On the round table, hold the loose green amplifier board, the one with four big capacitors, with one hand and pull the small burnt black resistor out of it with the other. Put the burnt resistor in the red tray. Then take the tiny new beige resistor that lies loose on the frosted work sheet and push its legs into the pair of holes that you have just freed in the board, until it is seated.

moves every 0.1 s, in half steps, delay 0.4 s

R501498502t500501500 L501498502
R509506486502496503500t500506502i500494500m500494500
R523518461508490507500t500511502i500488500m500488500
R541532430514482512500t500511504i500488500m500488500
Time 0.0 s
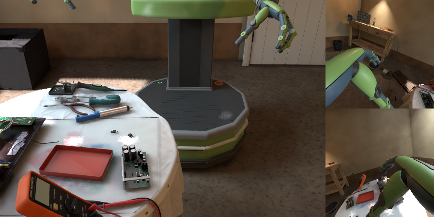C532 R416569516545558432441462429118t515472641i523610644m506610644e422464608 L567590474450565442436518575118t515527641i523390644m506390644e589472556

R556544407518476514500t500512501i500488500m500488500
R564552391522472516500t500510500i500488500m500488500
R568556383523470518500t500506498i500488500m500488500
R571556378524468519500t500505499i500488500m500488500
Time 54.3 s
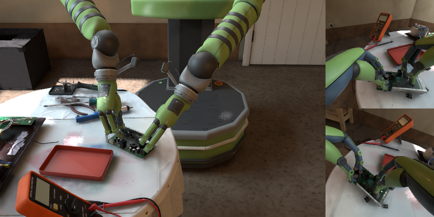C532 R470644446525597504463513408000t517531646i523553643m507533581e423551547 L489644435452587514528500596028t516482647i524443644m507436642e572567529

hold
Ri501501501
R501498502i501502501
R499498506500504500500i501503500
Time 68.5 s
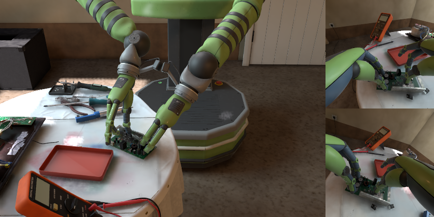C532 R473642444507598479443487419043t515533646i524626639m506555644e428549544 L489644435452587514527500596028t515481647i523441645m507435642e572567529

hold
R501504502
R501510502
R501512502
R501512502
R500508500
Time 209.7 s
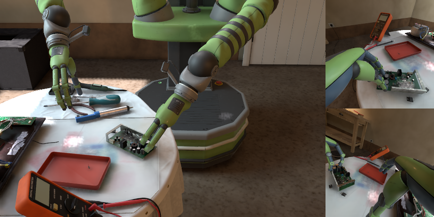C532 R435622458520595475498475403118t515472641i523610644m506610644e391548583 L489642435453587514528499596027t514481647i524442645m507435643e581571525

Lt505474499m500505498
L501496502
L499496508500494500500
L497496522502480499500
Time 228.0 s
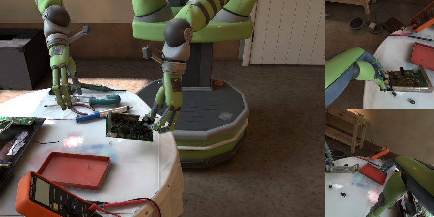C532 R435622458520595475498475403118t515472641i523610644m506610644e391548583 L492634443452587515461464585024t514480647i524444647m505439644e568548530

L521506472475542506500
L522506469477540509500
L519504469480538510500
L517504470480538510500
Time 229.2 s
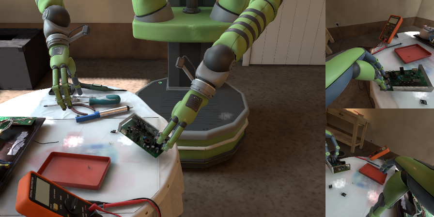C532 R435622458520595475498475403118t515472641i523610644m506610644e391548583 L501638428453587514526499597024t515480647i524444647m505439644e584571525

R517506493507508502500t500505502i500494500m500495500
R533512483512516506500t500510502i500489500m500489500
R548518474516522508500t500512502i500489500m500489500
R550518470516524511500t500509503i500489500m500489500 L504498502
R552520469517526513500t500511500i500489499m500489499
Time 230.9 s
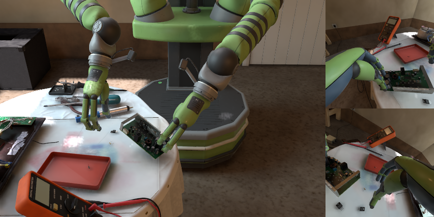C532 R457636445499600499463498407047t515504646i523565644m506566644e420556550 L501638428452587514527499596024t515480647i525444646m506438643e584571525

R506506498t500511500
Rt500501500i500498499m500498499 Lt508462497
Rt500503501i499496499m500498499
Rt500503500i500499500m500499500
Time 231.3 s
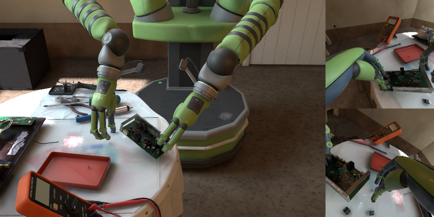C532 R461643442498600499462499408025t515517647i523557644m506556644e423560547 L501638428452587514527499596024t514480647i525444646m506438643e584571525

Rt500503500i500499500
Rt500505499i500498499m500499499
Rt500499499i500502500m500501500
Rt500499500i500501500
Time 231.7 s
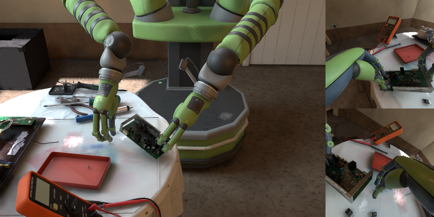C532 R461643442498600499462498408015t515523647i523553643m506554643e424561547 L501638428452587514527499596024t515480647i525444646m506438643e584571525

Rt500501500i500503501
hold
Rt500502500
hold
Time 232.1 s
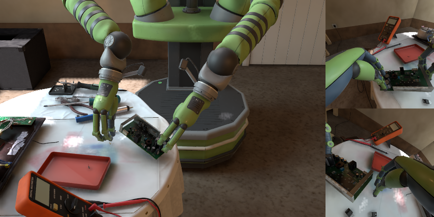C532 R461643442498600499462498408014t515526647i523554643m506555644e423561547 L501638428452587514527499596024t515480647i525444646m506439643e584571525

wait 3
R501508502t500501500i500499500m500499500
R500518500t500505500i500497499m500498499
R500524500t500501500i500499500m500499500
R501522502t500499500
R503518500
R503514500
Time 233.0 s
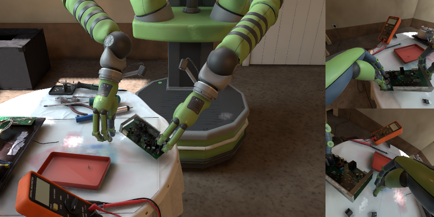C532 R461644442498600499462498408011t515528647i523554644m506554644e424561547 L501638428452587514527499596024t515480647i525444646m506439643e584571525

R503508500
R501506502
hold
hold
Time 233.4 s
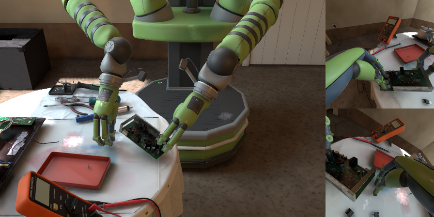C532 R461648442498600499462498408010t515528647i523553644m506554644e424563546 L501638428452587514527499596024t515480647i525444646m506439643e584571525

Rt500502500i500498500m500497500
Rt500504499i500495500m500495500
Rm500495500
Rt500505500i500495500m500495500
Rt501505500i500495500m500495500
hold
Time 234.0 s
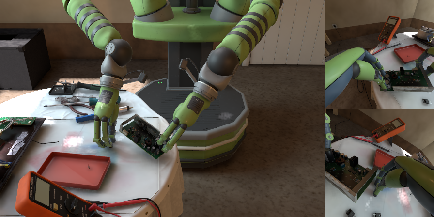C532 R461649442499600499462498408009t515528646i523552644m506552644e424563546 L501638428452587514527499596024t515480647i525444646m506439643e584571525

hold
hold
hold
Lt506462497m500512495
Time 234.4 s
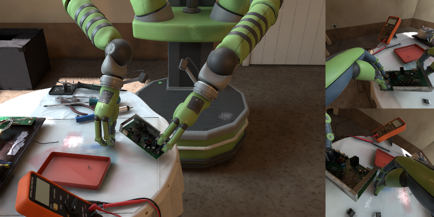C532 R462649442499600499462498408000t514530646i523546644m506546644e424563546 L501638428452587514527499596024t515480647i525444646m506439643e584572525

Rt501501500
Rt501505500i500498499m500498499
Rt501509500i499496498m500497499
Rt501510500i499495498
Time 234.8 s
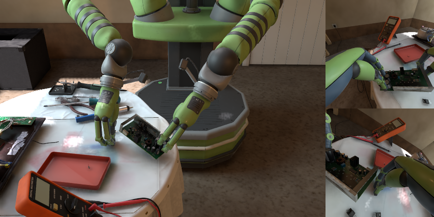C532 R462649442499600499462498408000t514530646i523545644m506545644e424563546 L501638428452587514527499596024t515480647i525444646m506439643e584572525

Rm500498499
hold
hold
hold
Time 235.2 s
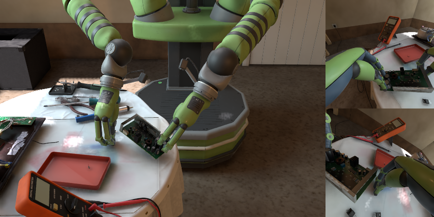C532 R462649442499600499462498408000t514531646i523542643m506543643e424563546 L501638428452587514527499596024t515480647i525444646m506439643e584572525

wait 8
R498502501
R497498502
R497496502
R497494502
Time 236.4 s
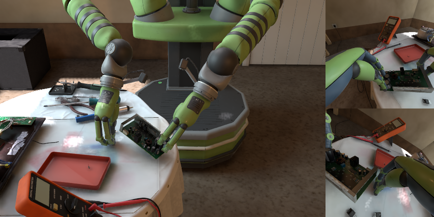C532 R462649442499600499462499408000t514531646i523542643m506543643e424563546 L501638428452587514527499596024t515480647i524444646m506439643e584572525

R497490502
R498484504
R498482504
R498482504
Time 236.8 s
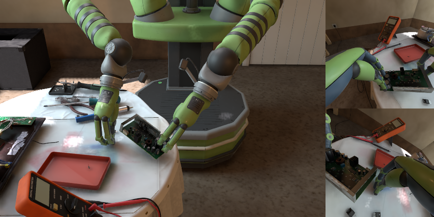C532 R461648442499600499462498408000t514532646i523542643m506544644e424563546 L501638428452587514527499596024t515480647i524444646m506439643e584571525

hold
hold
R501494502
hold
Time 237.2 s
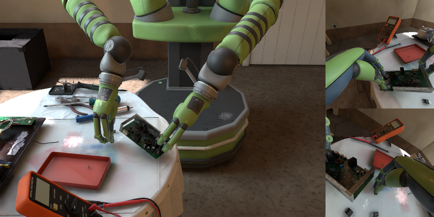C532 R461646442498600499462498408000t515533646i523543643m506544644e423561547 L501638428452587514527499596024t515480647i524444646m506439643e584571525

R501496502
hold
R495496504
R487490509
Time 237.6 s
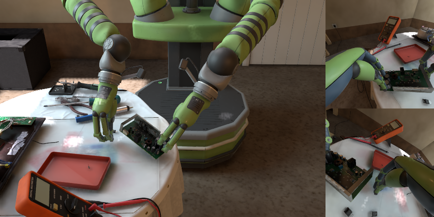C532 R461645442498600499462498408000t515533646i523543643m506544644e423561547 L501638428452587514527499596024t515480647i524444646m506439643e584571525

R478486514
R474482519498498501500e473492520
R473484520494496505500 L499496506
R472484523488494511500 L493496508498500497500
R477486522483492515500 L490494510495500494500
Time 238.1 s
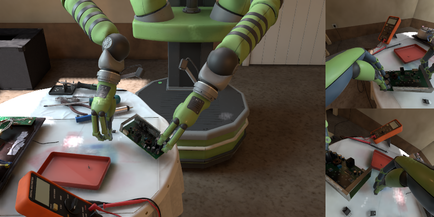C532 R458644444498600499462498408000t515533646i523543643m506544644e422560548 L501638428452587514527499596024t515480647i524444646m506439643e584571525

R481488521480490517500 L484494512493500490500
R483490517479490518500 L484494512493500490500
R485494516480490520500 L482494513493500490500
R486494515480490520500 L484494512493500490500
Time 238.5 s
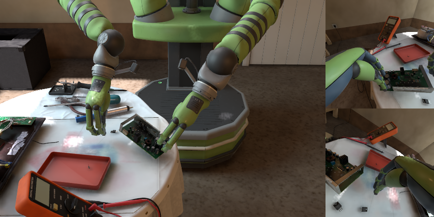C532 R454642446494600493465491407000t515533646i523543643m506544644e416557552 L500638428454588513527500596024t515480647i524444646m506439643e584570525

R489494516480490520500 L483498515493500490500
R489496516479490518500 L483498515493500490500
R489496516479490518500 L485498513493498490500
R491496514479490518500 L484500512494498489500
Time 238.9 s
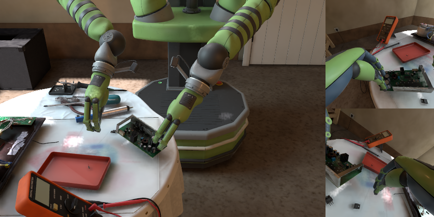C532 R450641448482596479473475407000t515533646i523543643m506544644e413555555 L497638430460591509527502596024t515480647i524444646m506439643e582565525

R491496514479490518500 L482500513493500490500
R491498514480490517500 L484500512493500490500
R491498512482492516500e504486499 L484502512493500490500
R494496509487494512500e514476492 L484502512493500490500
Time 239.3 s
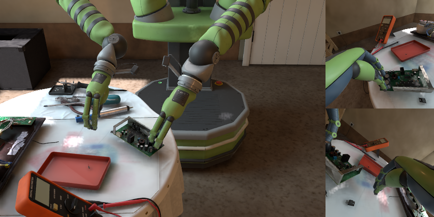C532 R448640450475591468481463409000t515533646i523543643m506544644e410555558 L495639432465593506527504596024t515480647i524444646m506439643e579561526

Re516476491 L483504515493500490500
L485502513493498490500
L487502512494498489500
L489500508
